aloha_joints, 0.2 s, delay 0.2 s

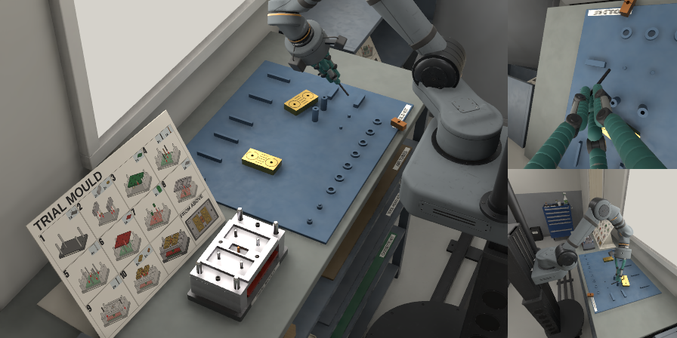R joints 45 -50 36 104 -51 77 -47, 459 -213 104, -29 -47 -83, -77 63 -8, 7. Torso joints 777. Base. Camera -127 1411 1331, 34 -66 -67, -89 -45 -1
[0.777, -0.872, 0.629, 1.811, -0.881, 1.341, -0.826, 0.05, 0.777, 0.000, 0.000, 0.000]

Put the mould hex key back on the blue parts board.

[0.739, -0.639, 0.764, 1.630, -0.837, 1.464, -1.472, 0.00, 0.777, 0.000, 0.000, 0.000]
